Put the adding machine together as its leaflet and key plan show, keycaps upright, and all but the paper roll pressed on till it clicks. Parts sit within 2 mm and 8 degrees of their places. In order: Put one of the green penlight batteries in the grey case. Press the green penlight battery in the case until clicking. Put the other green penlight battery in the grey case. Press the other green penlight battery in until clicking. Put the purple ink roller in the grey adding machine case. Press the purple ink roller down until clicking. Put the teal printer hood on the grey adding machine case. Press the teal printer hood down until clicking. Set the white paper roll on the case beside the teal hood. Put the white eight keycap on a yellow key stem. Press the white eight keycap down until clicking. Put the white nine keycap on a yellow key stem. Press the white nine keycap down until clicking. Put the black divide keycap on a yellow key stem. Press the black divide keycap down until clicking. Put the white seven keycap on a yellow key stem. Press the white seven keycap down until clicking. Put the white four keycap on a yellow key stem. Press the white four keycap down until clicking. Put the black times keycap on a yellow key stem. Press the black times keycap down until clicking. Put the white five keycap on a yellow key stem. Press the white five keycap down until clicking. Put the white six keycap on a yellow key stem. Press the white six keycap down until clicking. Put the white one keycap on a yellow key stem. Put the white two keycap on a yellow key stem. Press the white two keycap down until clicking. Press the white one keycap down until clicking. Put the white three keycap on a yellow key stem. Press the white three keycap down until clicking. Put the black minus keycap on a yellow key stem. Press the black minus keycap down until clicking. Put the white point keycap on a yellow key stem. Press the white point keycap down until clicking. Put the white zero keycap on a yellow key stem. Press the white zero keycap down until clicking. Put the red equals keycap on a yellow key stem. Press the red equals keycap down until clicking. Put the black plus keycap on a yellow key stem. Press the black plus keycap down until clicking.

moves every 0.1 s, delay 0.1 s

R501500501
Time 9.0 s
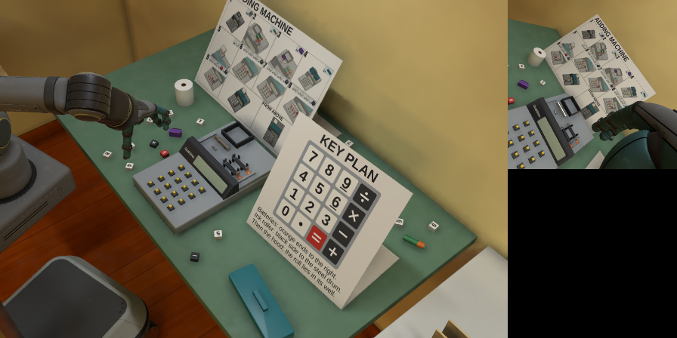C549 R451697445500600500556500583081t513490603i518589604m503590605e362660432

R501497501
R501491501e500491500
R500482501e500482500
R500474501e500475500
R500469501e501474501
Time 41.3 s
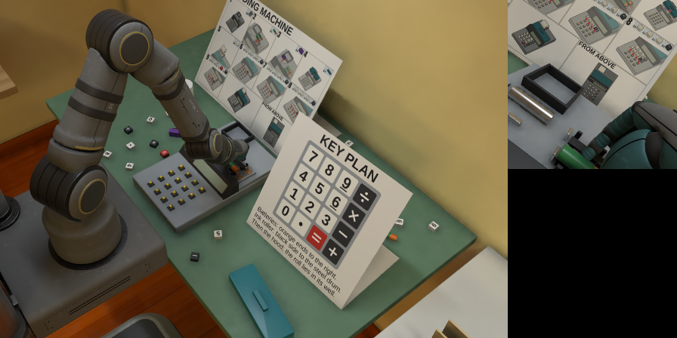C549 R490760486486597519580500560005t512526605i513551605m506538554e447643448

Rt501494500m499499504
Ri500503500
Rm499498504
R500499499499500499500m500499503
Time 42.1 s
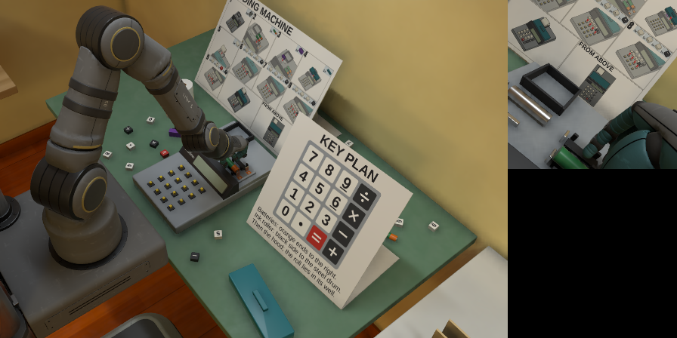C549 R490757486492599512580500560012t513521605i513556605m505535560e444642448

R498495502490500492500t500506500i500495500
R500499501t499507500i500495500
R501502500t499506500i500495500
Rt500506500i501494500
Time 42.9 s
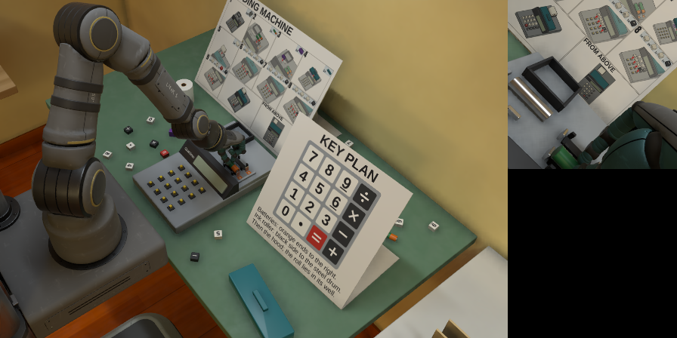C549 R489756486500600500580499560000t513532605i514545606m505536562e434642452

R501510499t500505498i500494498
R500513499t501507497i501492497m500500498
R500512499m500500497
hold
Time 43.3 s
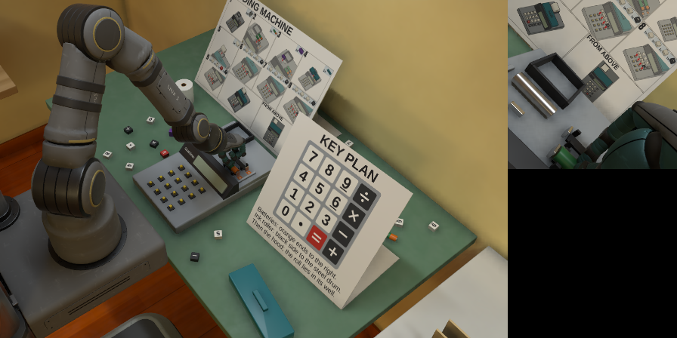C549 R489759486501600501580499560000t513534604i514543605m505536561e435644454

Rm500500497
hold
hold
R502495498499501501500
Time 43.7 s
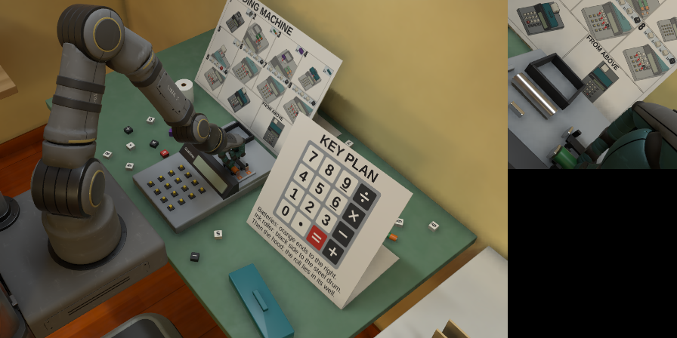C549 R489759487501600501580499560000t512533604i514543605m505536558e435644455

R504481496499503501500t501503499i501498499m500500501
R512461490500509500500t500495500i499507500m500500503
R520445484501517500500t500489501i499513501m500500504
R528438477503525500500t500489501i498513500
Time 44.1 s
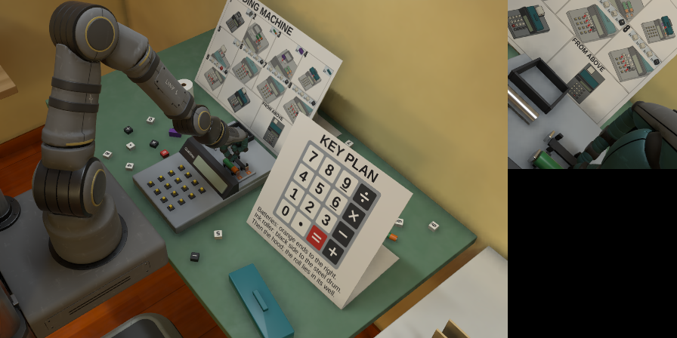C549 R492750484501600501584499554000t513532604i514545605m505536560e433640450

R533438472503530500500
R537441468503534499500m500500501
R539443465503536498500i500501500
R540445461503539497500
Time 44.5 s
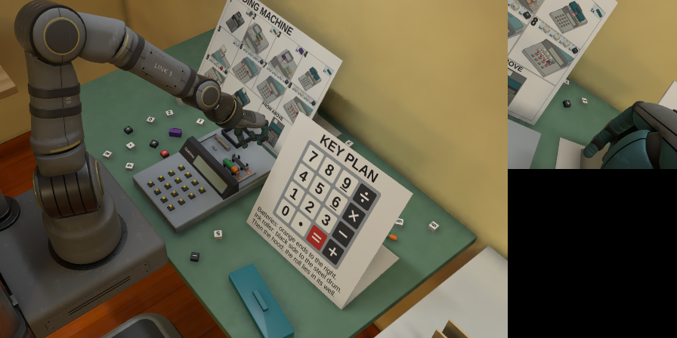C549 R504729474502600504598498520011t513523605i513556605m506536562e424633439

R541447457503541496500e484509516
R541450453503543495500e493513524
R540455450502543495500e502517529
R537462449502543495500e511520533
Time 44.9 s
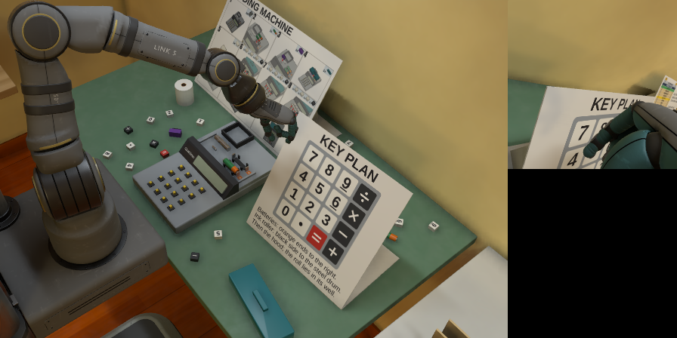C549 R518710459508599506595494470011t513522605i513556605m506536562e418635443

R533470450501540495500
R525480459500532495500
R516489471499521496500
R508495485499511498500
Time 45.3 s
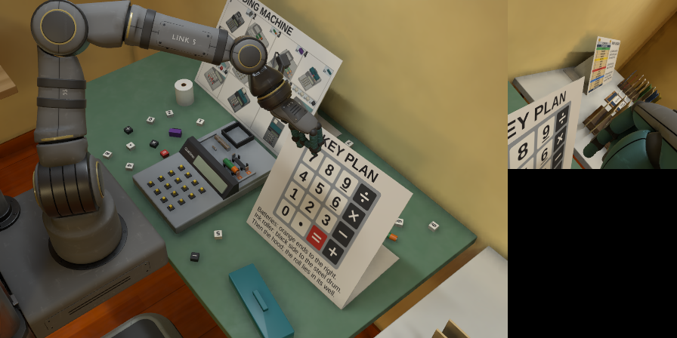C549 R529700442516599502572490431011t513522605i513556605m506536562e423642454

hold
hold
hold
hold
B506502500
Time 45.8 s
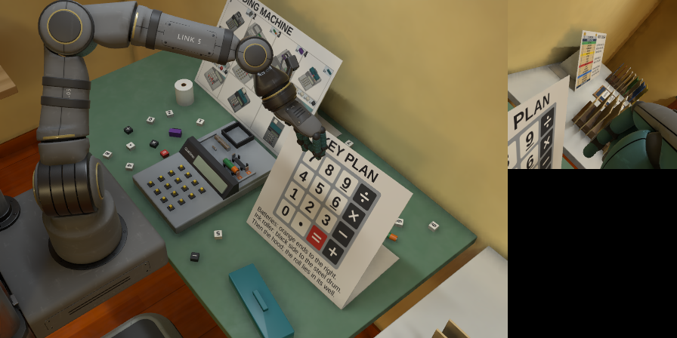C549 R530699440517599501567489426011t513522605i513556605m506536562e425644456

B517506500
R502501501500500500500 B530511500
B540515500
B549518500
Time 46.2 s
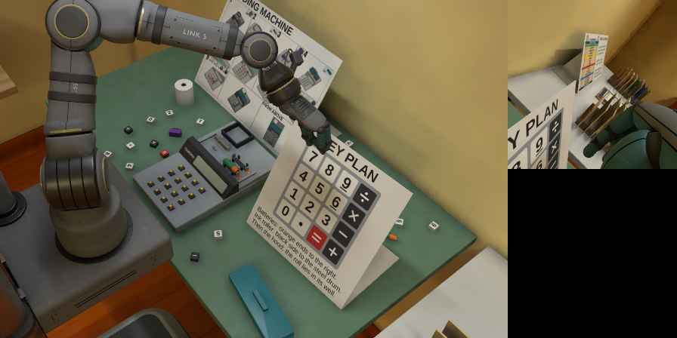C549 R534699445517599501567489427011t513522605i513556605m506536562e429644462

B556520500
B560522500
B562523501
B560522501
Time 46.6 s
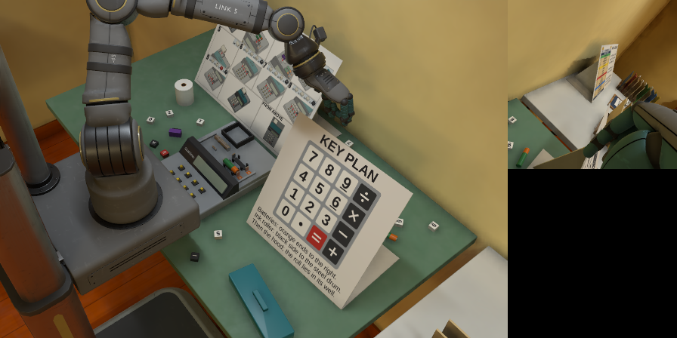C549 R547699466517598501567489427011t513522605i513556605m506536562e442644482

B556520500
B549518500
B540515500
B530510500
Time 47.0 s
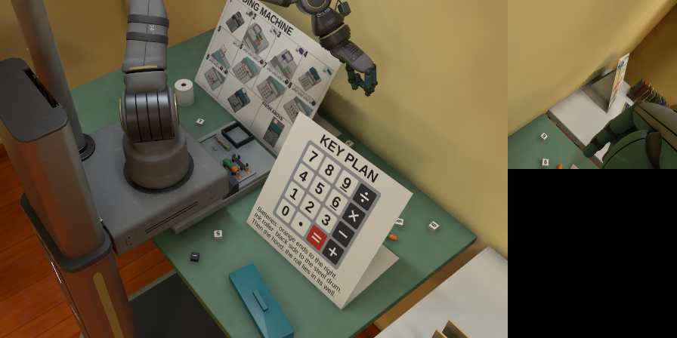C549 R560699488517599501567489427011t513522605i513556605m506536562e455644504

B518506500
hold
hold
hold
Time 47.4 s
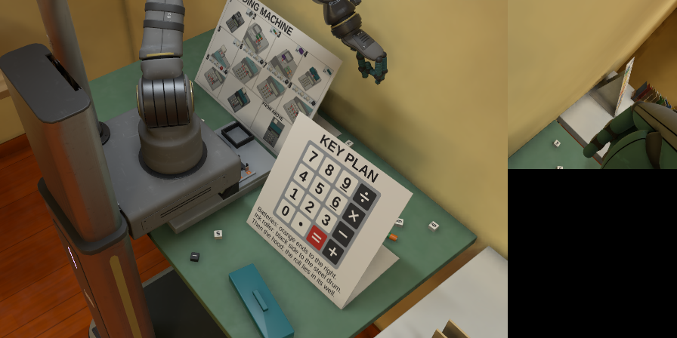C549 R565699496517599500567489427011t513522605i513556605m506536562e460644511

hold
hold
hold
hold
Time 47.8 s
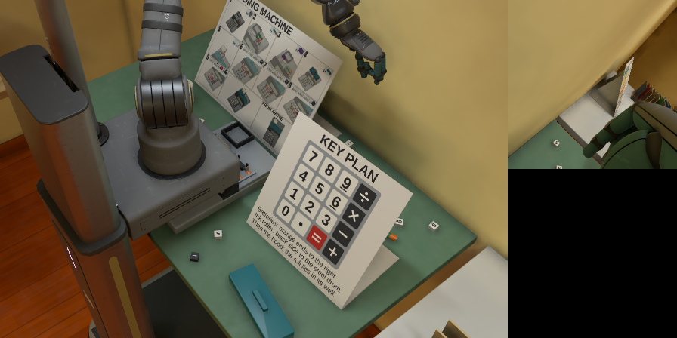C549 R565699495517598501567489427011t513522605i513556605m506536562e460644511

R503500494500501500500
R505502487500503500500
R509511474500511499500
R512523462500520497500
R514538455499529496500
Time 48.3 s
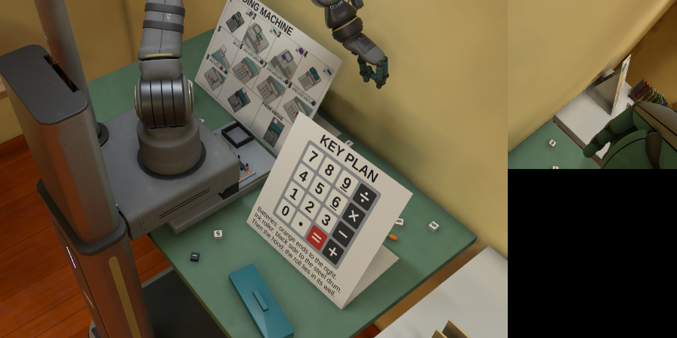C549 R566700491518598500563489424011t513522605i513556605m506536562e462644512

R513549454498534495500
R511557456498536495500
R510560459497535495500
R510562460497533495500
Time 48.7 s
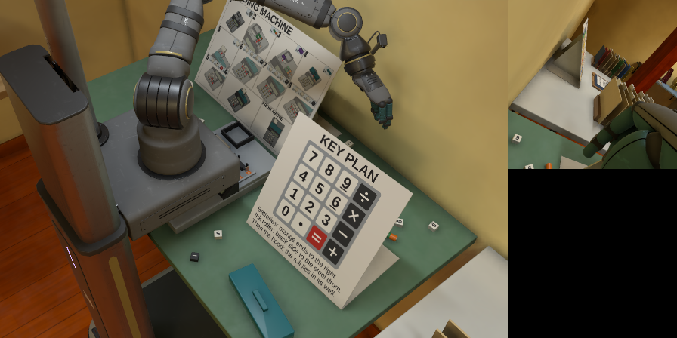C549 R571716475521597491528485405011t513522605i513556605m506536562e476658520

R510563462497532496500
R511564463497531496500
R511563465497530497500
R511559468497529498500
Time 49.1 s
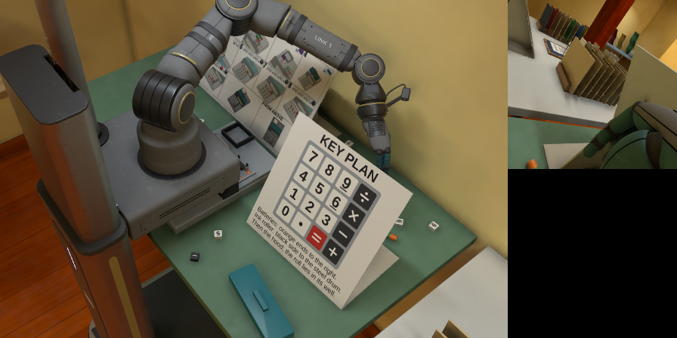C549 R575739460520596478487480403011t513522605i513556605m506536562e495678520

R509553471497527498500
R506540479498522499500
R503526486500515499500
R502512494501508500500
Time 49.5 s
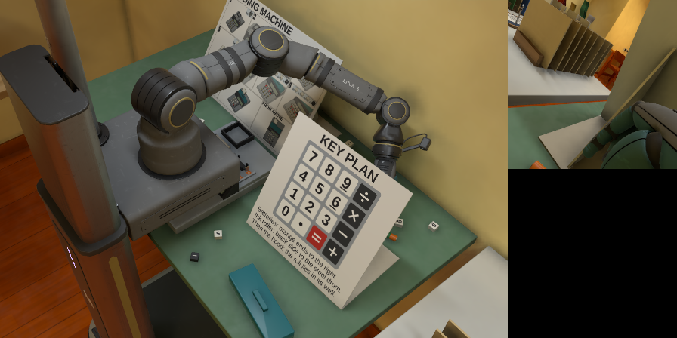C549 R578759449512594468455477414011t513522605i513556605m506536562e510696508

hold
R501500500
hold
hold
R502511497500500499500
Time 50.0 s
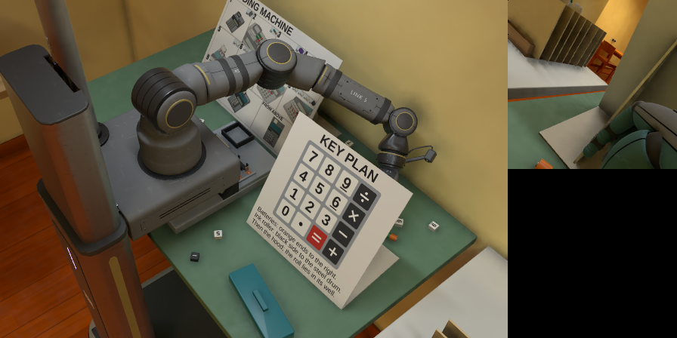C549 R578762448510594468448477417011t513522605i513556605m506536562e513698504

R503521495500501499500
R504526493
R504522494
R502515495
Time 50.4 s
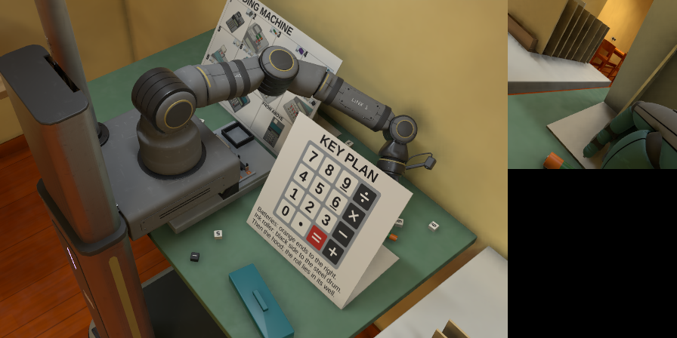C549 R579768446510594468448478418011t513522605i513556605m506536562e514702501

R501509497t500504500i500498500
R500505498t500506500i500496500
R500505498i500496500
Rt499505500i500496500
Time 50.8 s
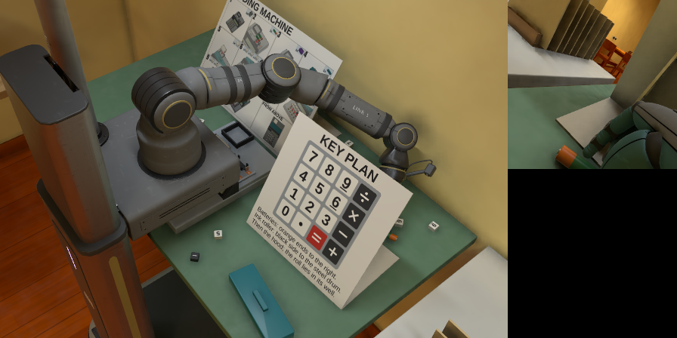C549 R580771445511594468448478418008t513525605i513555605m506536562e515704498

Rt499504500i500496500
Rt499500500i500499500
Rt500504498i501494498m500500499
Rt500509496i502489496m500500497
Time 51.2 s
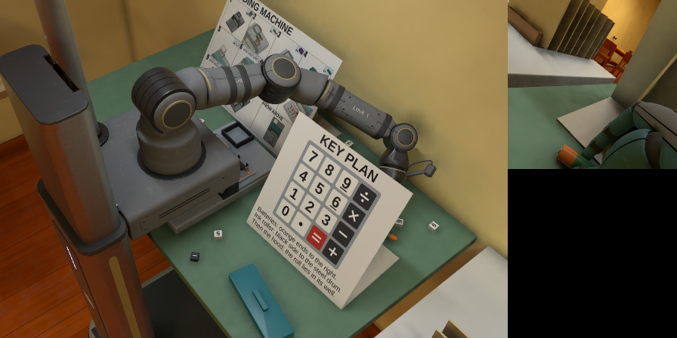C549 R580771445511594468448478418003t513529605i513552606m506536562e515704498

Rt500512495i502487495
Rt500512496i502489496m500500497
R500501499i502489496m500500497
R499494499
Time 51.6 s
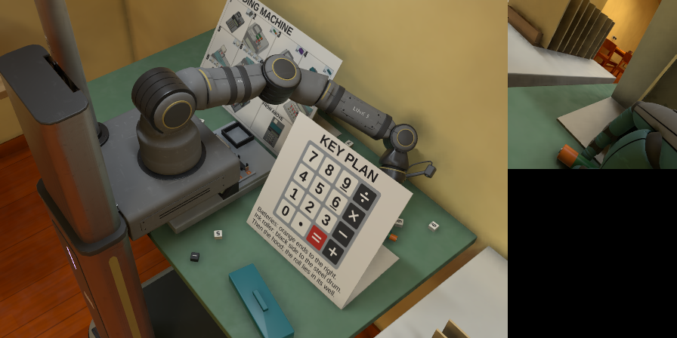C549 R580772445511594468448478418001t514530603i513550605m506537559e515704498

R499483499m500500497
R498462501500499500500t500509497i501491497
R496445503500498500500t501505499i501495499m500500497
R493432505500497500500t501504499i501496499e484461526
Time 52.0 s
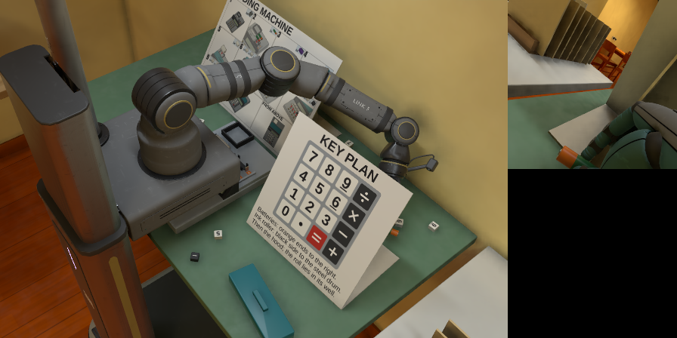C549 R579764445511594468448478417001t513530604i513550605m506537556e514701500

R490428506500495500500m500501498e481460526
R487427509501494499500t501506498i501493498e475458526
R483428511501493499500t501508497i501492497
R480429514502493499500t501509497i501491497m500500499
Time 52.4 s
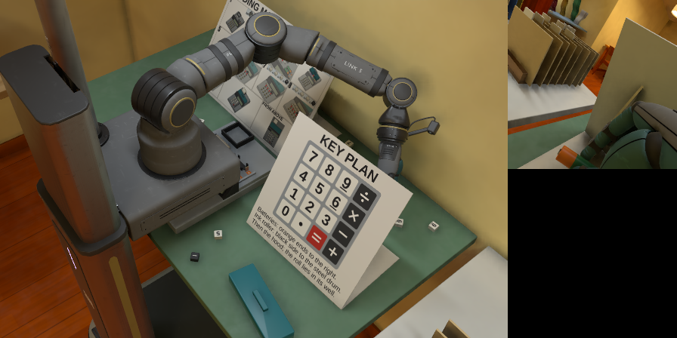C549 R576738448514594470453480414002t513530604i514551605m506538554e508686510

R477431517502492500500t501510497i501490496
R473434521502492500500t501511496i501489496
R469438525503492499500
R466449529504493499500t501512496
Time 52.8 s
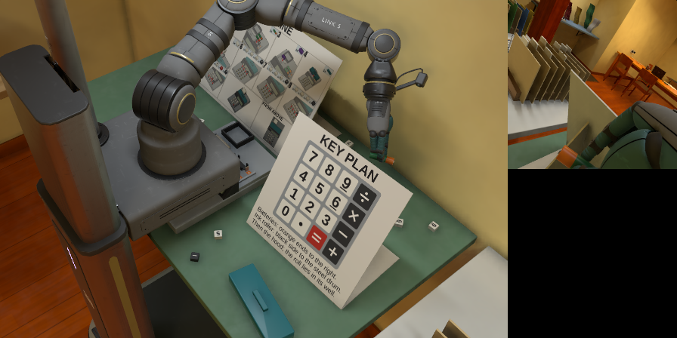C549 R567713455518595475462483409001t513530604i513550605m506537553e494669517

R466461531504495499500
R473476527503497500500
R482488520502499500500
R492495511
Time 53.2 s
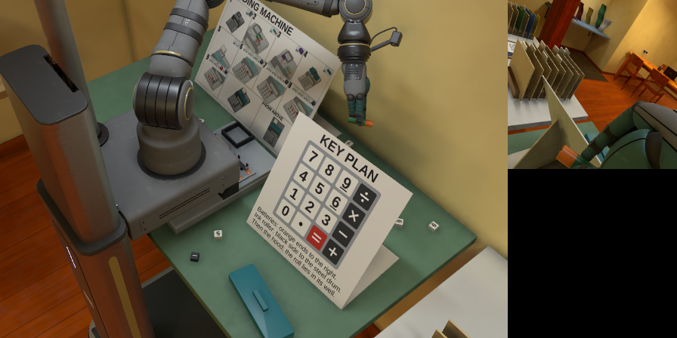C549 R556700465522596481468488406001t514530604i513550605m506537553e477659520

Rt501509497i501491497
Rt501505499i501495499
Rt501503499i501496499
Rm500500501
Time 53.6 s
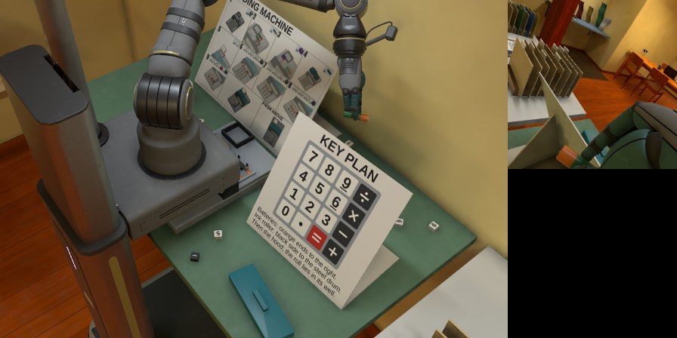C549 R554699467521596481468488406002t514530604i513551605m506537553e474658521

R500500500t500504499
Rt500505499 B493500500
B480500500
B465500500
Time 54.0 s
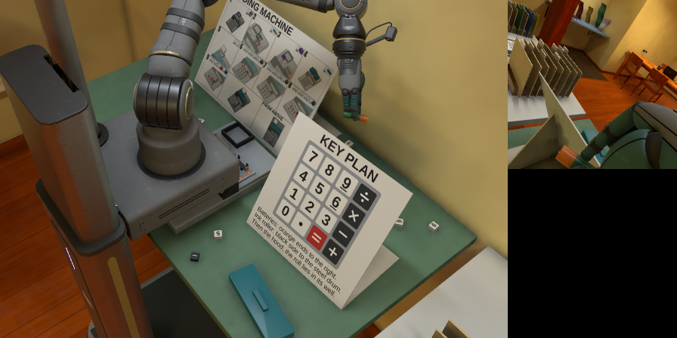C549 R553700467521596481468488406002t514529604i514551605m506537554e474658520

B453500500
B445500500
B440500499
B438500499
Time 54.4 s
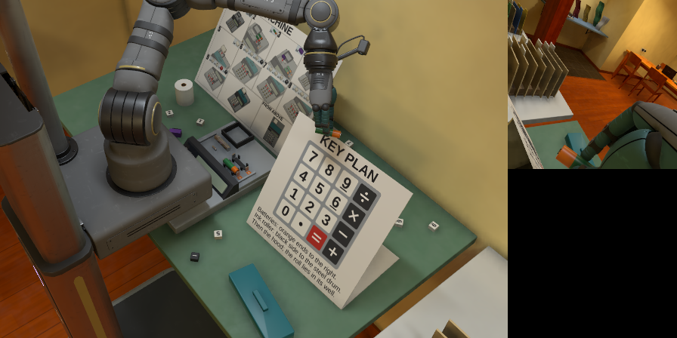C549 R537699454521596481468488406002t514530604i514551605m506537554e459658509

B440500500
B446500500
B456500500
B468500500
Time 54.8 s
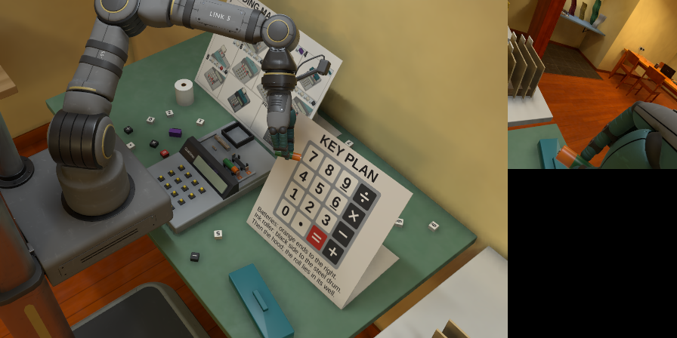C549 R517699438521596481468489406002t514530604i514551605m506537554e439658494

B482500500
hold
hold
hold
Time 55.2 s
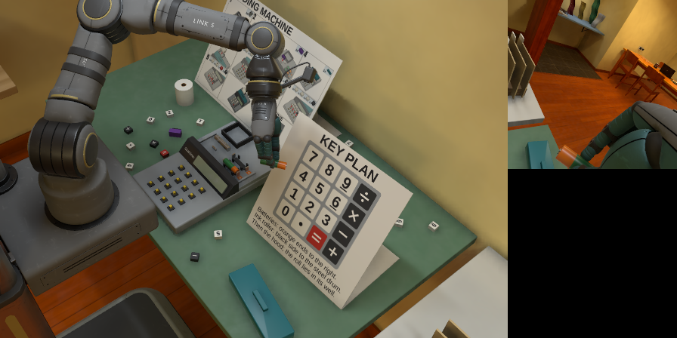C549 R512699434521596481468488406002t514530604i514551605m506537554e432658488

hold
R498505505
R496512513500501500500
R492523526501505500500
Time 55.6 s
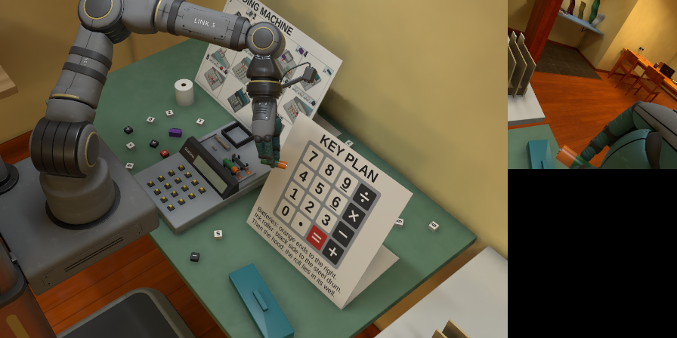C549 R512700435521596481468488406002t514530604i514551605m506537554e432659489

R488533537502509500500
R486540546502513499500
R484544550503516499500t501507498i500493498
R484546551504519498500t501508498i501492498
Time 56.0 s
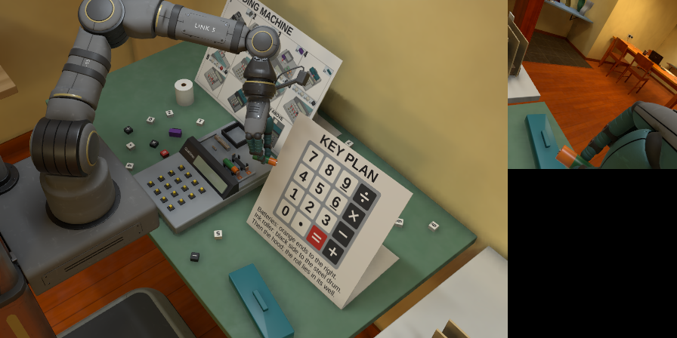C549 R507712449520596480457490410002t514530604i514551605m506537554e430664492

R484548550504520498500t501509497i501491497
R484549550504520498500t501510496i502490496m500500499
R485550549504519499500t501511496i502488496
R485551548504517499500t501512496i502488496
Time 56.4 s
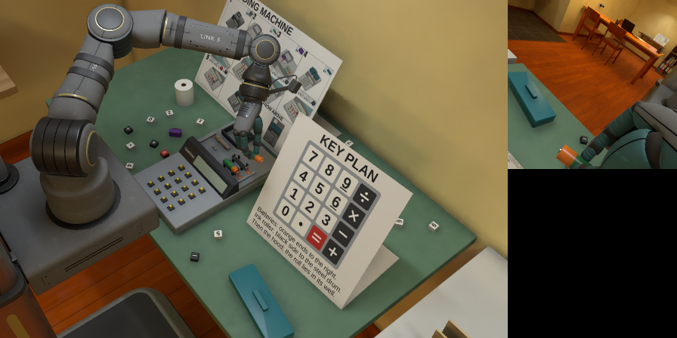C549 R501730468518596479436495423001t514530604i513550605m506537553e430673496

R486551546503515498500
R487549542503513498500
R489544538503510499500
R492533528502506499500
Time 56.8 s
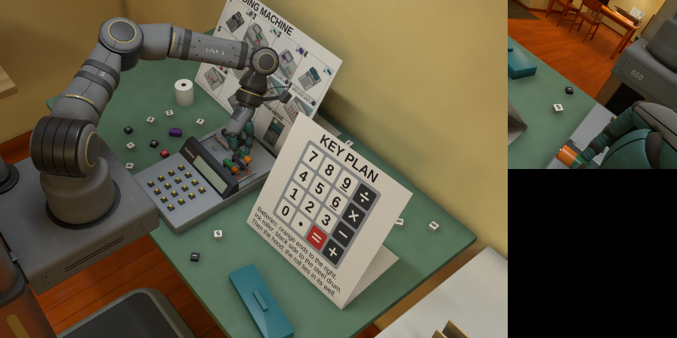C549 R496748484516596479423498436000t514531604i513550605m506537553e433682498

R495522518
R498511509501501500500
Rt501508497i501492497e501504500
Rt500504499i500495499
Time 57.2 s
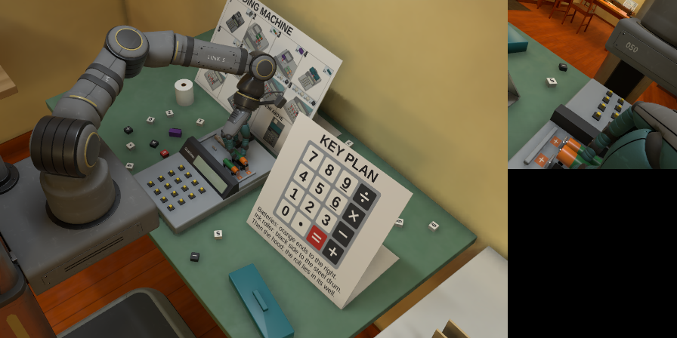C549 R494756490516596479421499439000t514531604i513550605m506537553e435687498

R501499499501500500500m500500501
hold
Rt501506498i501494498
R500500500
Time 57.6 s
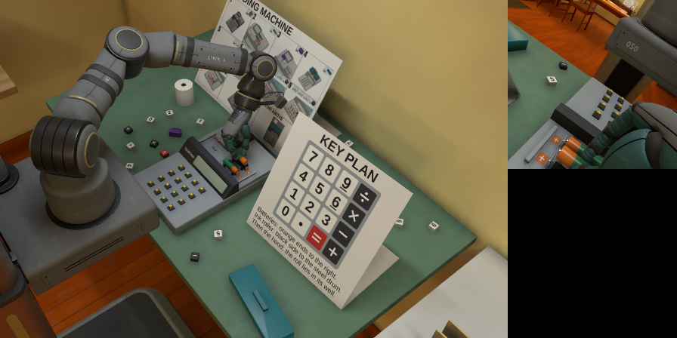C549 R495756490516597480421500439001t514530604i513550606m506537554e435687498

R500502500500501500500
R499505499
R500506499
R500507499
